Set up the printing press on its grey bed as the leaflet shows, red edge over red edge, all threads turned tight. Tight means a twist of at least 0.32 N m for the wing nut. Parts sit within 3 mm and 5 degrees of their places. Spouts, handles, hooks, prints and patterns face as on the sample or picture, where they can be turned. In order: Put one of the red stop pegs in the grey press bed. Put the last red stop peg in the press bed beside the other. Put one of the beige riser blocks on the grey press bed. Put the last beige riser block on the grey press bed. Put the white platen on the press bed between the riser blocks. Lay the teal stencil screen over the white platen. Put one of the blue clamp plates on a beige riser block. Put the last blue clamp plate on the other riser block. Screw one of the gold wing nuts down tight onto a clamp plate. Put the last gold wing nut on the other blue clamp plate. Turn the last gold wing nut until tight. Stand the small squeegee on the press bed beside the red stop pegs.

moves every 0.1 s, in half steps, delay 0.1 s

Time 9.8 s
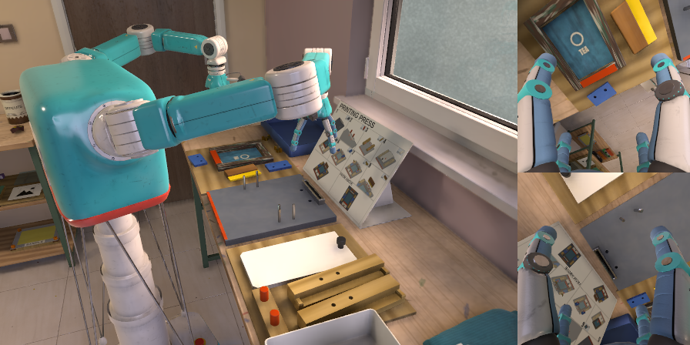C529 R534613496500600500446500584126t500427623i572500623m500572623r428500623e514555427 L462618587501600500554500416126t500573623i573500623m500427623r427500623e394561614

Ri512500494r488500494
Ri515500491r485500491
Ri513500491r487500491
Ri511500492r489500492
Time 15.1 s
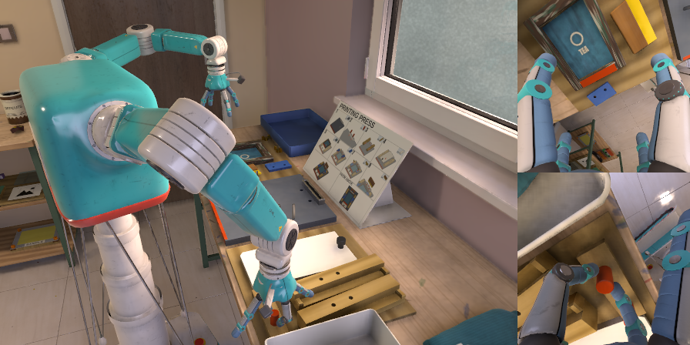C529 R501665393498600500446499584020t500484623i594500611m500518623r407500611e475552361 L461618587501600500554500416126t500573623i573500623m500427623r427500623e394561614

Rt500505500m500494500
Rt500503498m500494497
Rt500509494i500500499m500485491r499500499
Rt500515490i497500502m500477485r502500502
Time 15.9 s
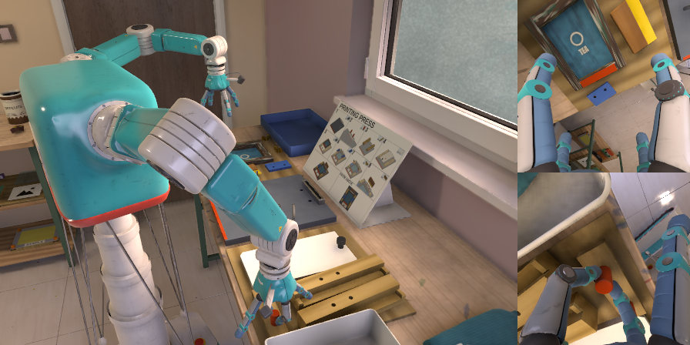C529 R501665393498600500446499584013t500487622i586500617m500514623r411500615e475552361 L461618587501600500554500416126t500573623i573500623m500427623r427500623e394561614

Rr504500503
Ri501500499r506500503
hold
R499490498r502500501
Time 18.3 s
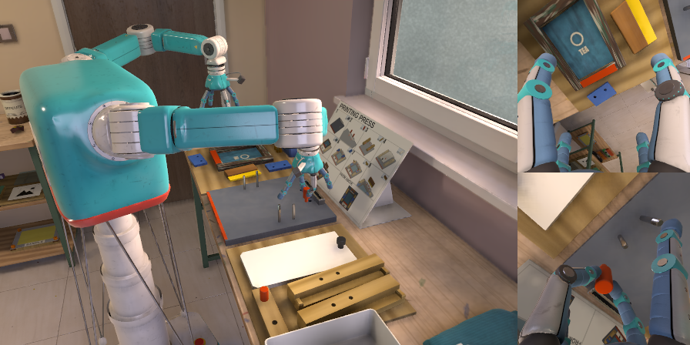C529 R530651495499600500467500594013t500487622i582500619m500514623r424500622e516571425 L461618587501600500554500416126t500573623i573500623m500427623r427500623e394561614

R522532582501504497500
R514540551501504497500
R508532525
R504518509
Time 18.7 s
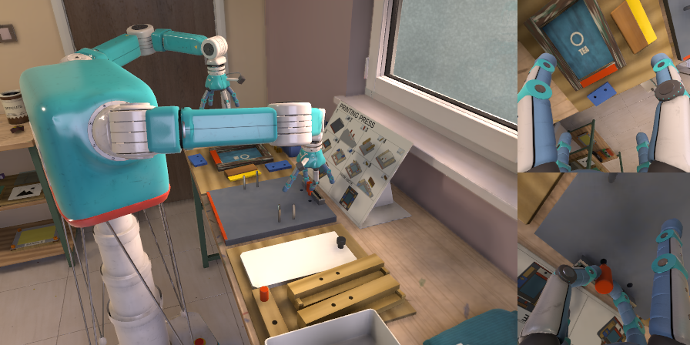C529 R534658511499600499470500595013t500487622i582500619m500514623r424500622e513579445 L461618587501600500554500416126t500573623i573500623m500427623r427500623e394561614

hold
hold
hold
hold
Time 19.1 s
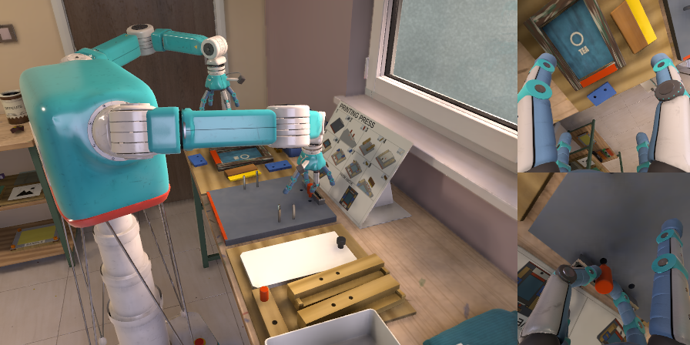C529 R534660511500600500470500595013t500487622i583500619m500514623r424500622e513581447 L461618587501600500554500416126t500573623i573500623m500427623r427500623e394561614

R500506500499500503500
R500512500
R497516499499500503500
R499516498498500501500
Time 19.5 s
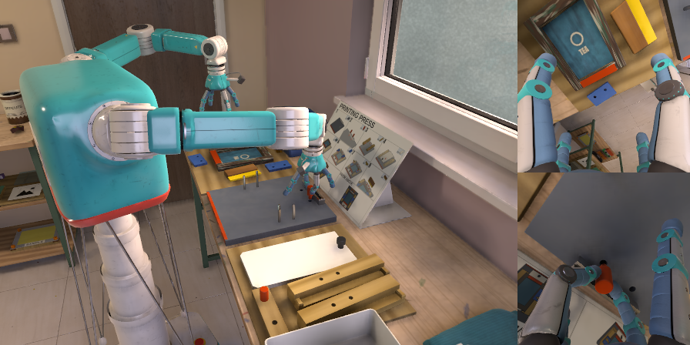C529 R534662511498600499470500595013t500487622i583500619m500514623r424500622e512582448 L461618587501600500554500416126t500573623i573500623m500427623r427500623e394561614

R500516500
R498514501e497504508
R497512499
R499510498
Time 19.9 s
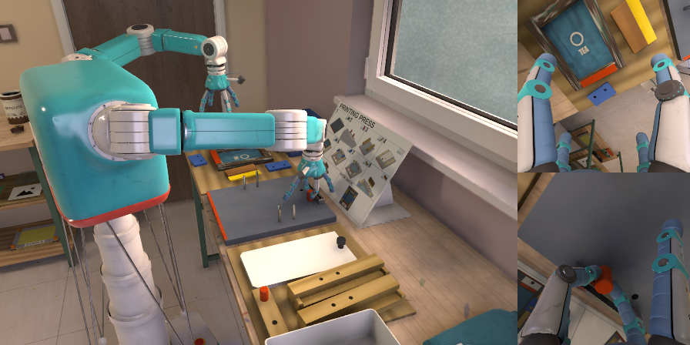C529 R534666511498600498470501595013t500487622i583500619m500514623r424500622e511585450 L461618587501600500554500416126t500573623i573500623m500427623r427500623e394561614

hold
hold
hold
hold
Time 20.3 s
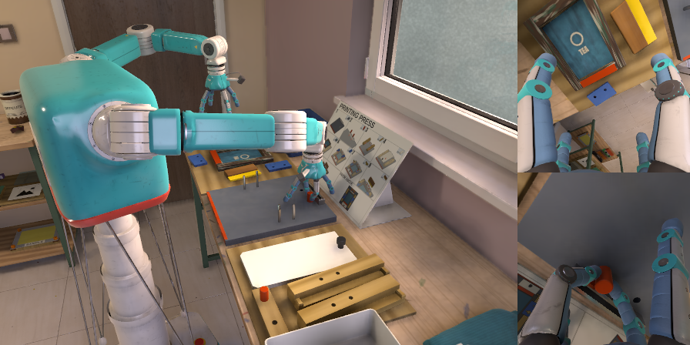C529 R534667511498600498470501595013t500487622i583500619m500514623r424500622e511585450 L461618587501600500554500416126t500573623i573500623m500427623r427500623e394561614

hold
hold
R497496499
hold
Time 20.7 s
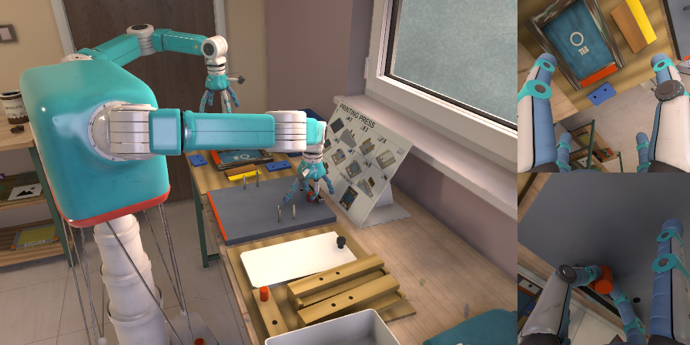C529 R534667511498600498470501595013t500487622i583500619m500514623r424500622e511585450 L461618587501600500554500416126t500573623i573500623m500427623r427500623e394561614

hold
R499494498t500512493i501500499m500483490
Rt500504498m500494497
R500494500t500499500i501500500m500501500
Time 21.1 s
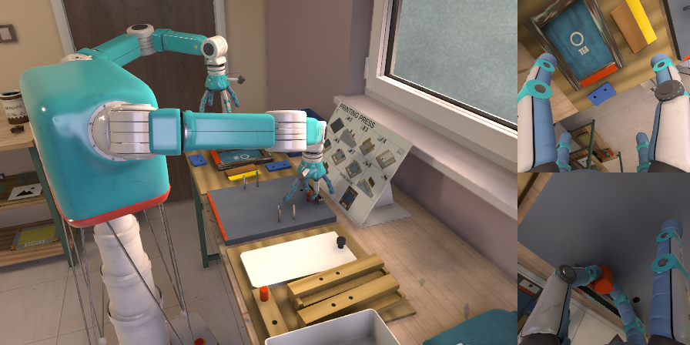C529 R534667511498600498470501595014t500487622i582500619m500514623r424500622e511585450 L461618587501600500554500416126t500573623i573500623m500427623r427500623e394561614

R498492501t500498500m500502500
R497482499t500497500m500503500
R499470496t500496500m500503500
R496448489t500488500i507500495m500511500r490500494
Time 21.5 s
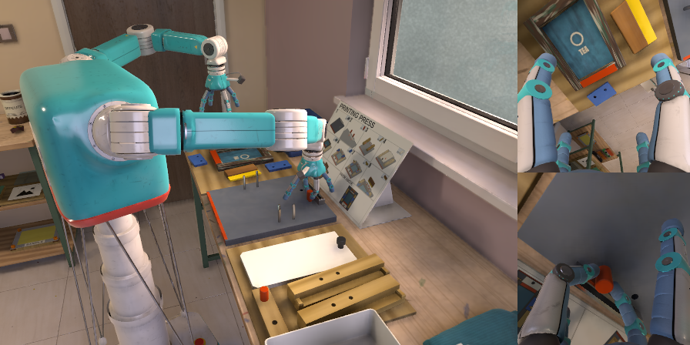C529 R534665511498600498470501595020t500484623i583500619m500517623r424500622e512584449 L461618587501600500554500416126t500573623i573500623m500427623r427500623e394561614

R489430477500498500500t500483500i509500494m500516500r488500493
R479442448500496500500i508500494m500514500r487500492
R470466419500494500500i508500494m500509500r488500491e515458412
R461484397500492500500i506500495
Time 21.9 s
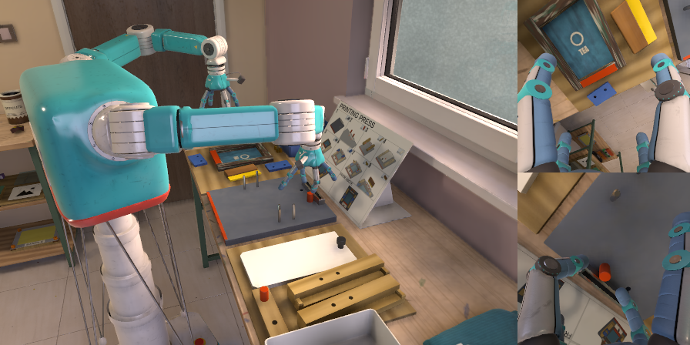C529 R531653503498600499468501595051t500467623i591500613m500531623r412500615e514576440 L461618587501600500554500416126t500573623i573500623m500427623r427500623e394561614

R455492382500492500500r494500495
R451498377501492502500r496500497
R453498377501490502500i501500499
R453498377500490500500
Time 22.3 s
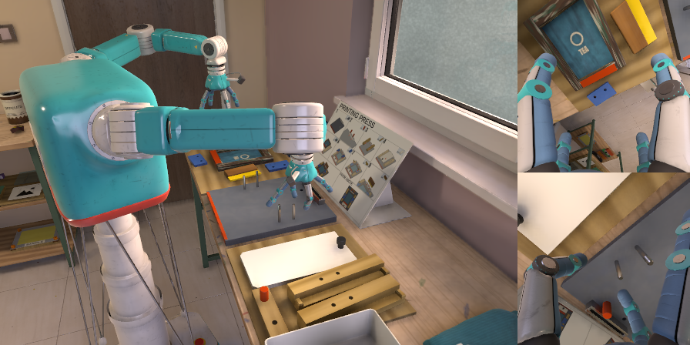C529 R522652478498600499462500593054t500466623i596500609m500534623r405500609e515570416 L461618587501600500554500416126t500573623i573500623m500427623r427500623e394561614

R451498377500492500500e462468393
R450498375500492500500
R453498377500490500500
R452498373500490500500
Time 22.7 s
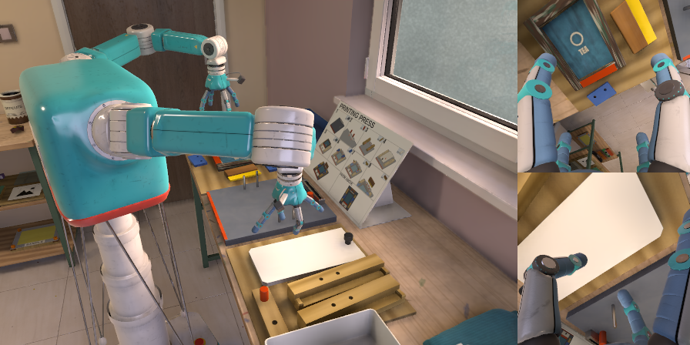C529 R512652451499600500456500590055t500466623i596500609m500534623r404500608e507563391 L461618587501600500554500416126t500573623i573500623m500427623r427500623e394561614

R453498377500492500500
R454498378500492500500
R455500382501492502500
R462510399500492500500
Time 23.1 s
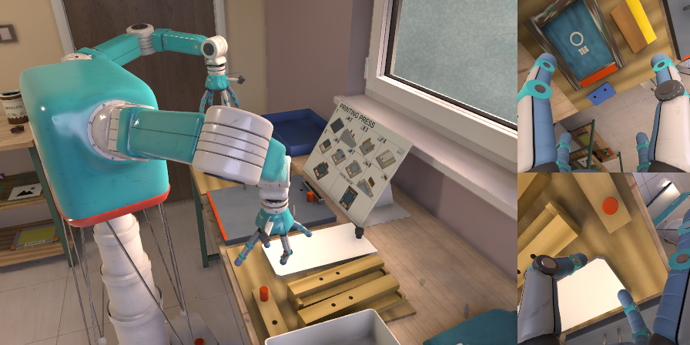C529 R502652424499600501450499587055t500466623i596500609m500534623r404500608e489556370 L461618587501600500554500416126t500573623i573500623m500427623r427500623e394561614

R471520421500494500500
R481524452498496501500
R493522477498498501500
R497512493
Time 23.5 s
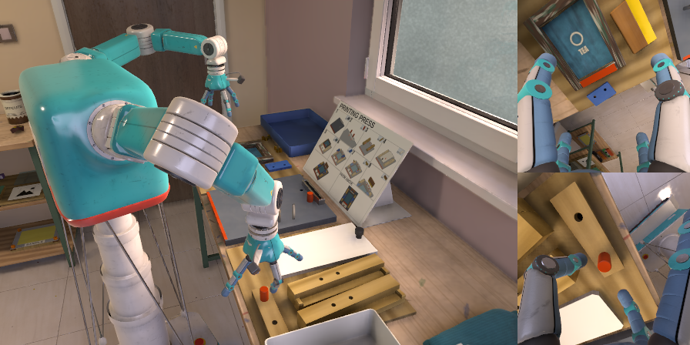C529 R496656410499600500447499585055t500466623i596500609m500534623r404500608e476552362 L461618587501600500554500416126t500573623i573500623m500427623r427500623e394561614

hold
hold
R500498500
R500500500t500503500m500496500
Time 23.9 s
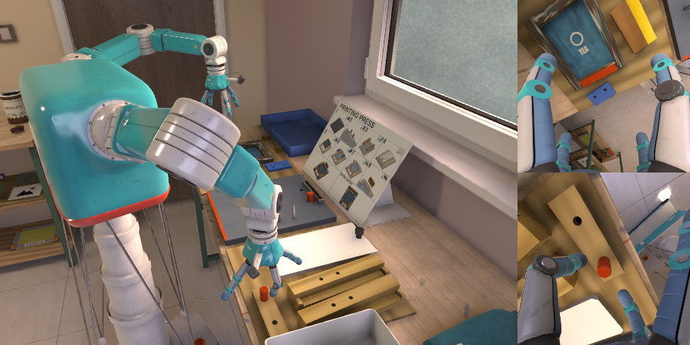C529 R496657409498600500446499584055t500466623i596500609m500534623r404500608e477552362 L461618587501600500554500416126t500573623i573500623m500427623r427500623e394561614

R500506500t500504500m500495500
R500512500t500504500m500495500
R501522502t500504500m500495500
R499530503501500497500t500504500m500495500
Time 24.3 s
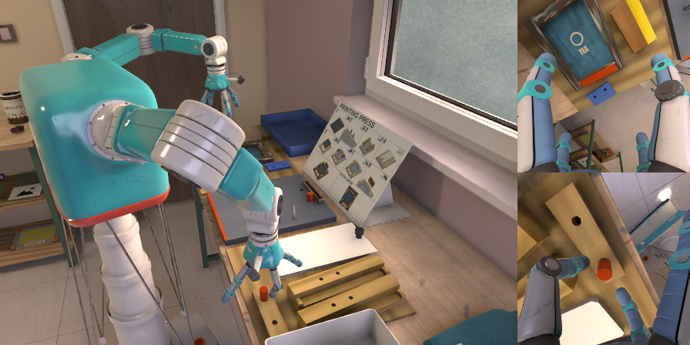C529 R496660409498600500447499584046t500470623i596500609m500529623r404500608e478553363 L461618587501600500554500416126t500573623i573500623m500427623r427500623e394561614

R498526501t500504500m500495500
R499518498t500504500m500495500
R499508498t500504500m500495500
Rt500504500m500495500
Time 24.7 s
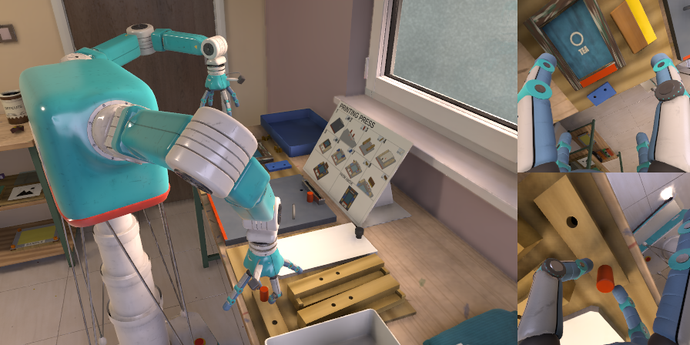C529 R496665410499600501447499585035t500475623i596500609m500524623r404500608e482556365 L461618587501600500554500416126t500573623i573500623m500427623r427500623e394561614

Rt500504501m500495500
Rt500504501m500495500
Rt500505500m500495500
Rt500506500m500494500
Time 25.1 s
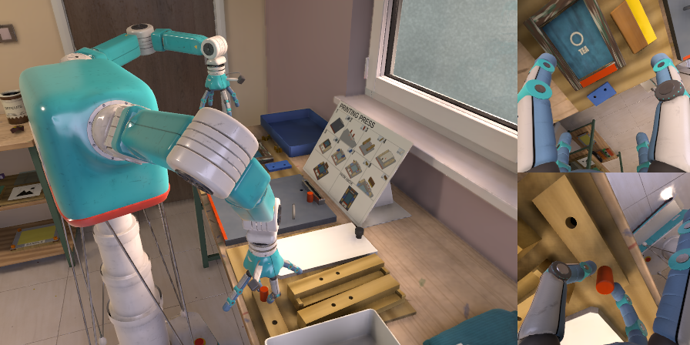C529 R496665410499600501447499585025t500480624i596500609m500518623r404500608e482557365 L461618587501600500554500416126t500573623i573500623m500427623r427500623e394561614

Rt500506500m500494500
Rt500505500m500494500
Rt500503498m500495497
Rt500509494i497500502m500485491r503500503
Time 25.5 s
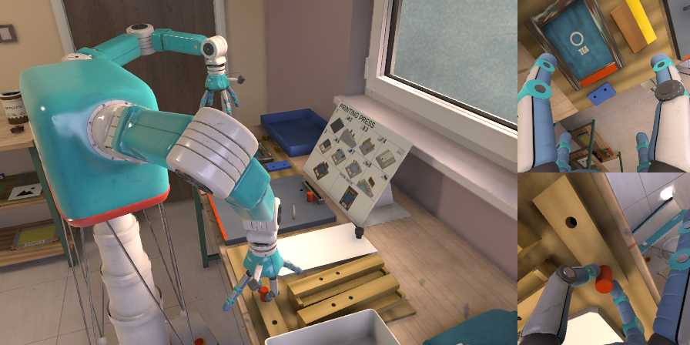C529 R496665410499600501447499585016t500485624i596500609m500515625r404500608e482556365 L461618587501600500554500416126t500573623i573500623m500427623r427500623e394561614

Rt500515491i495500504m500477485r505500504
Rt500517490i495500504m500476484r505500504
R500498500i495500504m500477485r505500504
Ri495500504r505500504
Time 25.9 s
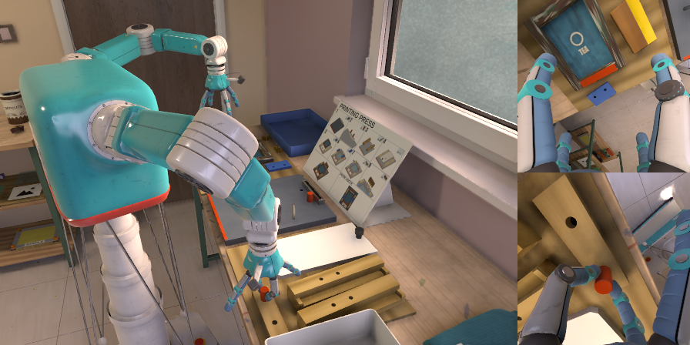C529 R496665410499600501447499585014t500486623i591500612m500513623r409500612e482557365 L461618587501600500554500416126t500573623i573500623m500427623r427500623e394561614

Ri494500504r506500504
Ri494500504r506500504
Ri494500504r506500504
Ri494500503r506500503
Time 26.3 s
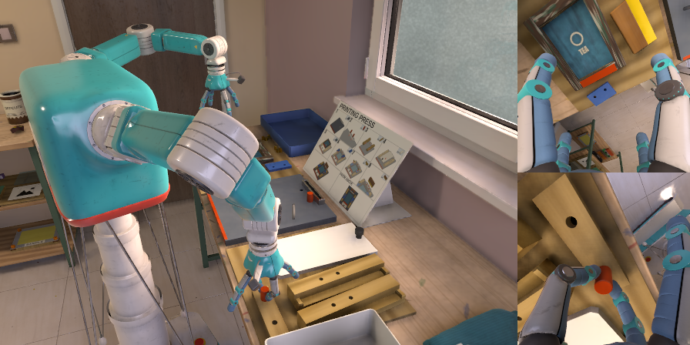C529 R496665410499600501447499585014t500486623i585500617m500513623r415500617e483557365 L461618587501600500554500416126t500573623i573500623m500427623r427500623e394561614

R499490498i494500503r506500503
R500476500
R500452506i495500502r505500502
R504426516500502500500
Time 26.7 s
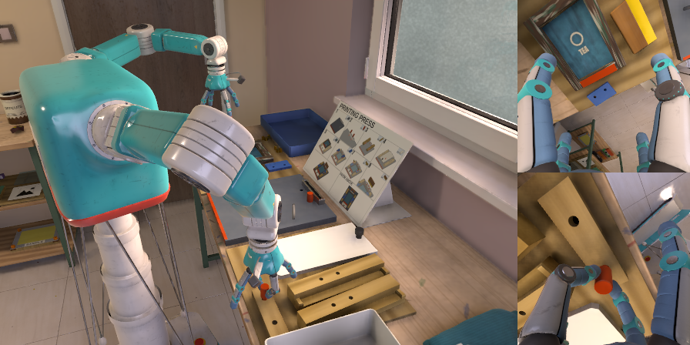C529 R496662410499600501447499585014t500486623i579500620m500513623r421500620e481555364 L461618587501600500554500416126t500573623i573500623m500427623r427500623e394561614

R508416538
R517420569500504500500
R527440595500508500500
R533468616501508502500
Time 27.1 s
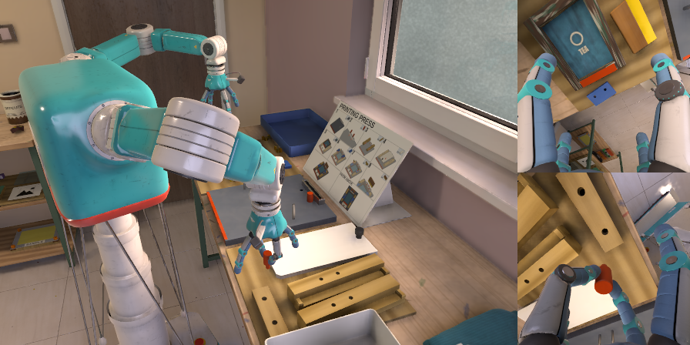C529 R499646421500600500449500586014t500486623i575500621m500513623r424500621e478551363 L461618587501600500554500416126t500573623i573500623m500427623r427500623e394561614

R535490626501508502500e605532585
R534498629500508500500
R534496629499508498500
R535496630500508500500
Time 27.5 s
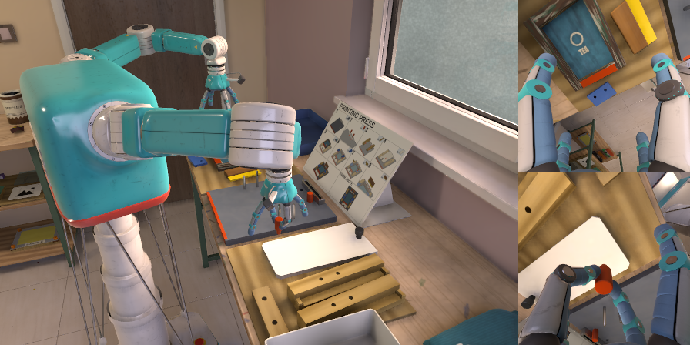C529 R507644448499600500454500589014t500486623i575500621m500513623r424500621e498558380 L461618587501600500554500416126t500573623i573500623m500427623r427500623e394561614

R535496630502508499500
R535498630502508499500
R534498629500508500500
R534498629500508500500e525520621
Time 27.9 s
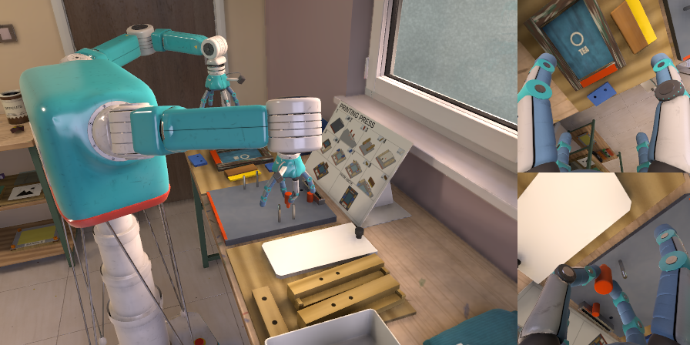C529 R515644477499600500460500592014t500486623i575500621m500513623r424500621e512564406 L461618587501600500554500416126t500573623i573500623m500427623r427500623e394561614

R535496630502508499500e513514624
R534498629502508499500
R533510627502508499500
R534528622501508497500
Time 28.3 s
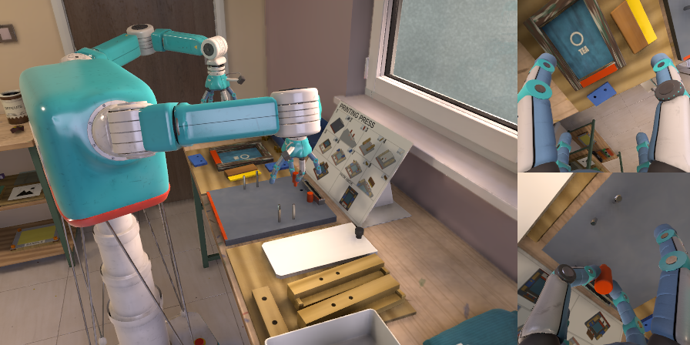C529 R523644505498600500466500594014t500486623i575500621m500513623r424500621e515568433 L461618587501600500554500416126t500573623i573500623m500427623r427500623e394561614

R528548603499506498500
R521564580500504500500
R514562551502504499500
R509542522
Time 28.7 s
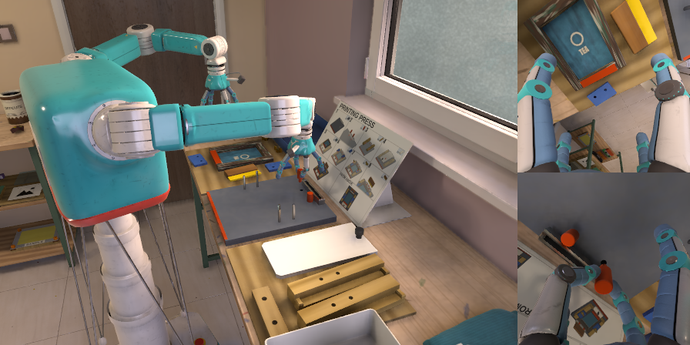C529 R528656526498600499469500595014t500486623i575500621m500513623r424500621e509580459 L461618587501600500554500416126t500573623i573500623m500427623r427500623e394561614

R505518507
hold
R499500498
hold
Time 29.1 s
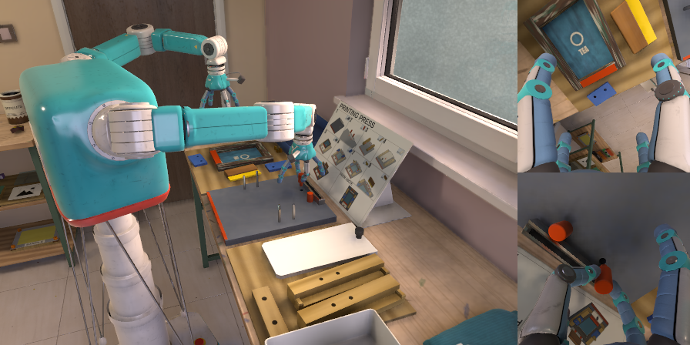C529 R529660528498600500470500595014t500486623i575500621m500513623r424500621e506584464 L461618587501600500554500416126t500573623i573500623m500427623r427500623e394561614

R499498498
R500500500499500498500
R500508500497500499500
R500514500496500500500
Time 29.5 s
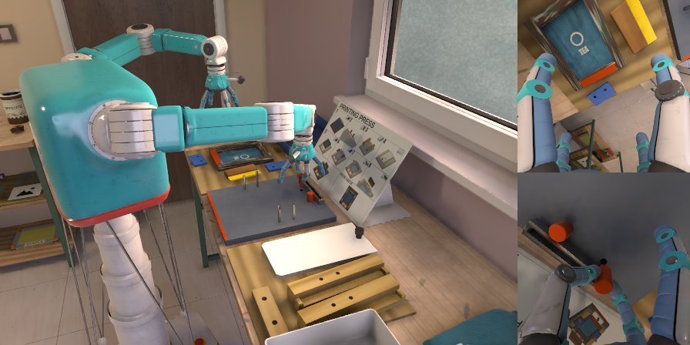C529 R529660528499600500470500595014t500486623i575500621m500513623r424500621e505585464 L461618587501600500554500416126t500573623i573500623m500427623r427500623e394561614

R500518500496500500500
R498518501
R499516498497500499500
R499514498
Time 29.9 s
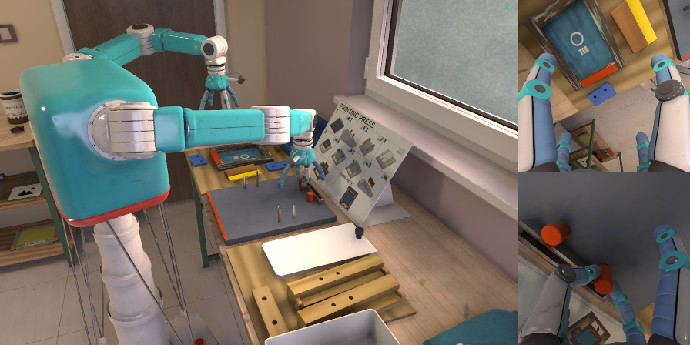C529 R529665528499600497470503595014t500486623i575500621m500513623r424500621e503588467 L461618587501600500554500416126t500573623i573500623m500427623r427500623e394561614

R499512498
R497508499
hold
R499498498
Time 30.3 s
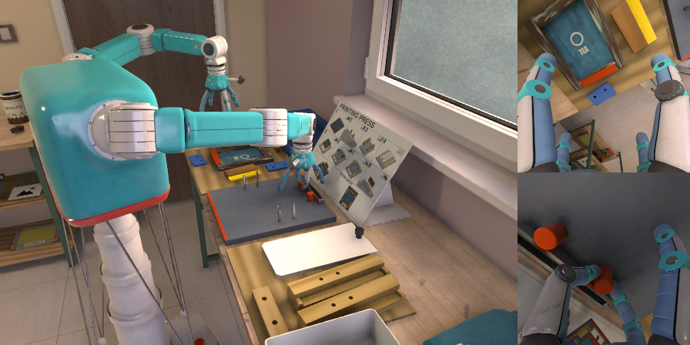C529 R529668528499600496470503595013t500486623i575500621m500513623r424500621e502590468 L461618587501600500554500416126t500573623i573500623m500427623r427500623e394561614

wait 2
Rt500508496m500488494
R500494500t500499500m500499500
Rt500498500m500501500
R497492499t500498500m500502500
R497484499t500497499m500503499
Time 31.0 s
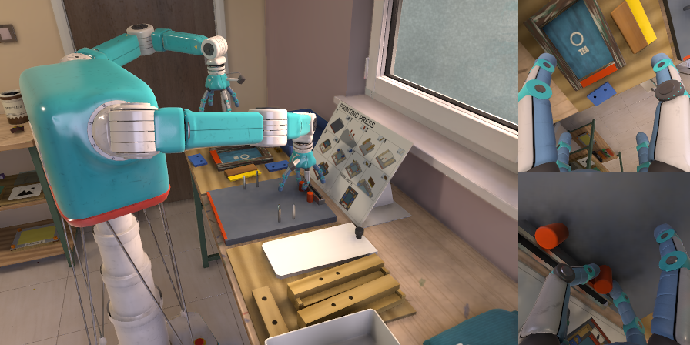C529 R530667528499600496470503595017t500484623i575500621m500515623r424500621e502590468 L461618587501600500554500416126t500573623i573500623m500427623r427500623e394561614

R499474498t500495500i506500497m500506500r494500497
R497458499t500496500i513500493r487500493e512470491
R497446499i513500493r487500493e513462490
R500460500i513500491m500502500r487500492
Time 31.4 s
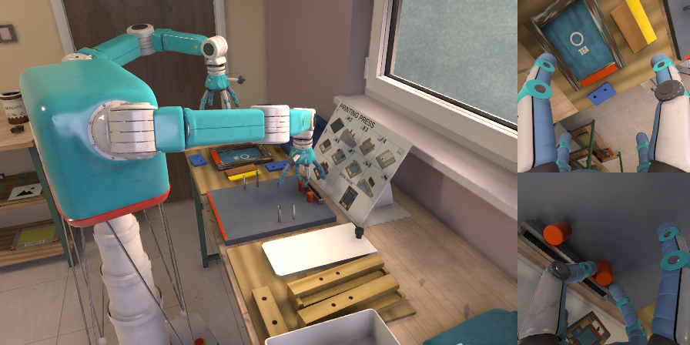C529 R529662528499600496470503595027t500479623i581500619m500519623r419500619e504586467 L461618587501600500554500416126t500573623i573500623m500427623r427500623e394561614

Ri509500493r492500494
R497498499i507500495r494500495
hold
hold
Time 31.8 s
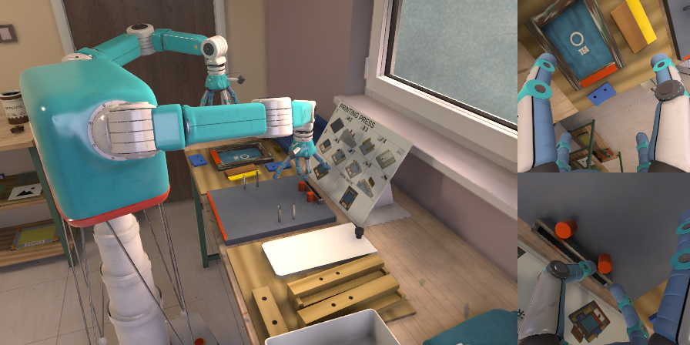C529 R530658528499600496470503595029t500479623i594500610m500521623r407500612e505583466 L461618587501600500554500416126t500573623i573500623m500427623r427500623e394561614

Rt500499500m500501500r498500498
Rt500492503i497500503m500508503r501500501
Rt500476505i490500508m500524505r508500505
Rt500461503i482500512m500540503r514500509
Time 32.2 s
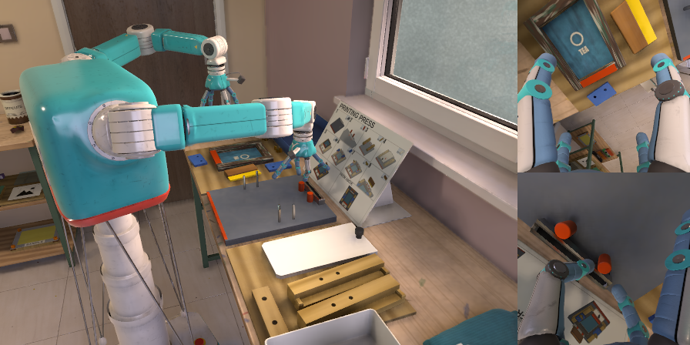C529 R530658528499600496470503595039t500474625i594500610m500526625r409500613e505583466 L461618587501600500554500416126t500573623i573500623m500427623r427500623e394561614

Rt500462498i480500511m500542497r516500509
Rt500472495m500530495r512500506
Ri493500503
hold
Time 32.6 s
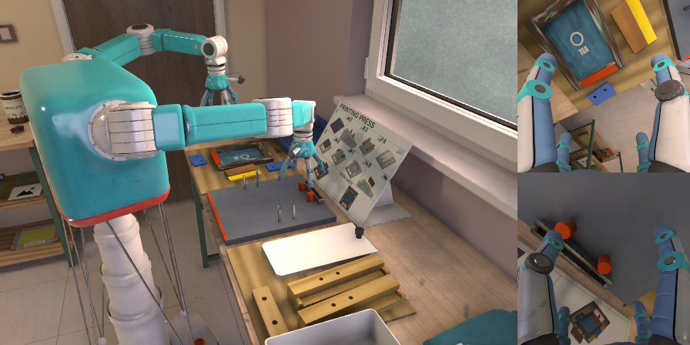C529 R530658528499600496470503595125t500431624i574500622m500569625r425500623e505583466 L461618587501600500554500416126t500573623i573500623m500427623r427500623e394561614

Rm500502499
R499494498t500504500i495500500m500496499r505500500
R500480494500502500500t500513500i487500500m500488499r513500500
R500466483502504499500i488500500
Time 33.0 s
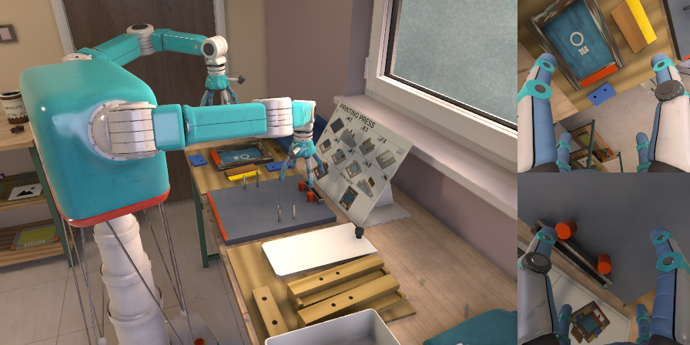C529 R530657528499600496470503595125t500430623i570500623m500569624r430500624e505583466 L461618587501600500554500416126t500573623i573500623m500427623r427500623e394561614

R505468457502508499500t500509500i489500500m500489500r511500500
R508476428500512500500t500506500i489500500m500488500r511500500
R511486397501516502500t500505500i495500500m500495500r510500500e538472396
R513494374501518502500t500505500i496500500m500495500r504500500e533472377
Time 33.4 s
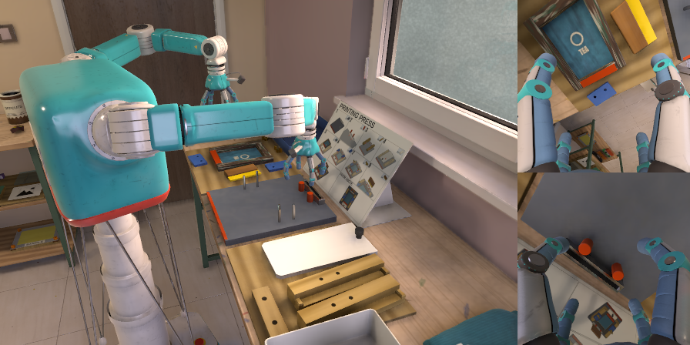C529 R531652517499600497477503597098t500443624i555500623m500554623r445500624e510578455 L461618587501600500554500416126t500573623i573500623m500427623r427500623e394561614

R514498363500520500500t500506500i496500500m500497500r503500500e523478373
R513498359500520500500t500499500i492500500m500492500r507500500e510482369
R513498359503520501500t500499500i497500500m500498500r502500500e499478373
R514498361501520502500t500500499i497500500m500497500r502500500
